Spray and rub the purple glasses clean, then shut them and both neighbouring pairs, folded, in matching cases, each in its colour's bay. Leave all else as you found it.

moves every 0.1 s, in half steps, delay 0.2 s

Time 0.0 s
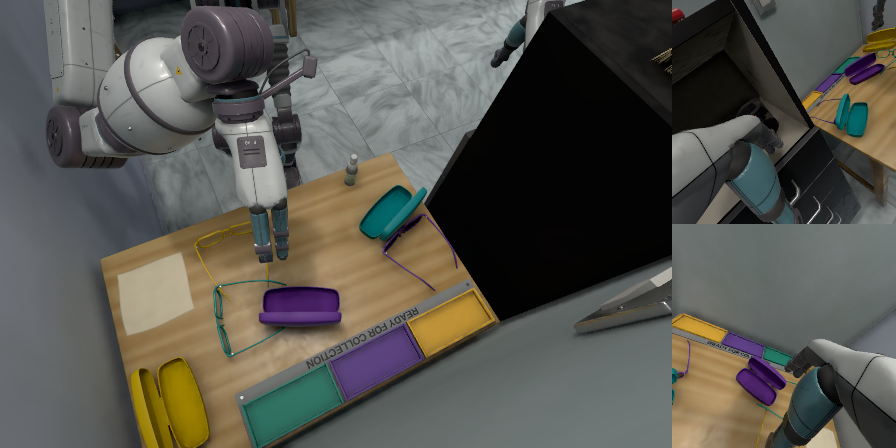C564 R485633320500600501516501401119t521486652i530630654m506630655e392647365 L602631397500600500484500599119t521514652i530370654m506370654e594639517

hold
B496503500
B484509500
B470518500
B460524501
B457526501
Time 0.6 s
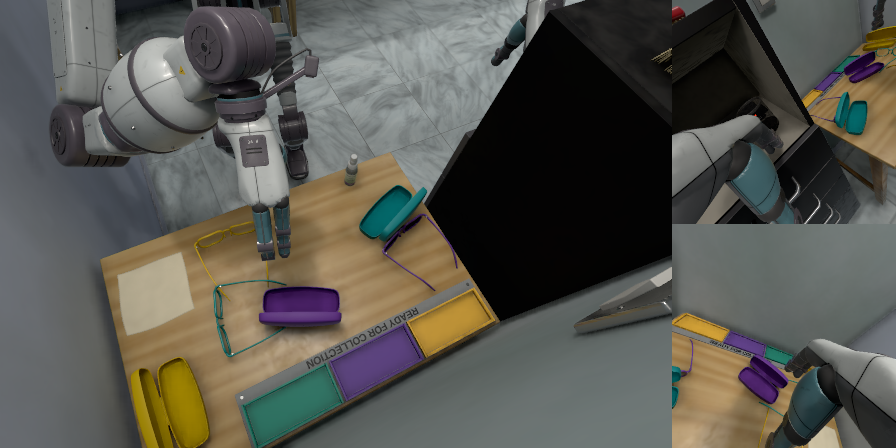C564 R488634328500600501515501401119t521486652i530630654m506630655e394647371 L605631405501600500484500599119t521514652i530370654m506370654e597639523

B461524501
B472517500
B488507500
hold
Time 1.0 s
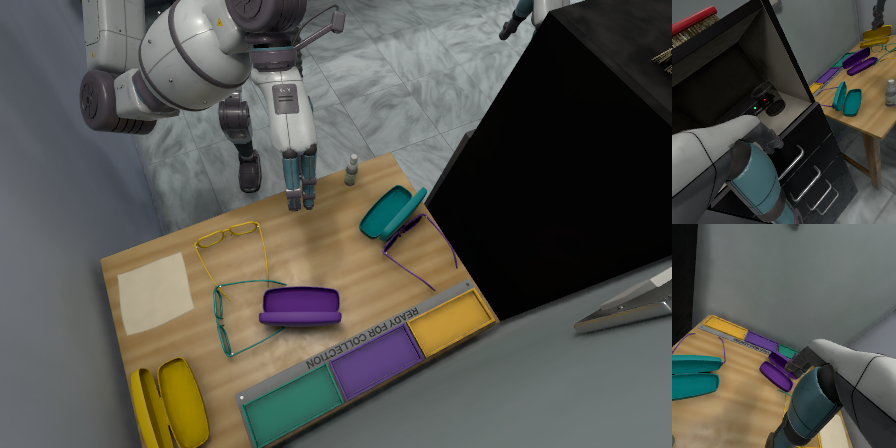C564 R496632346499600500516500401119t521486652i530630654m506630655e402647389 L612631423500600499484501599119t521514652i530370654m506370654e604639542

hold
hold
hold
hold
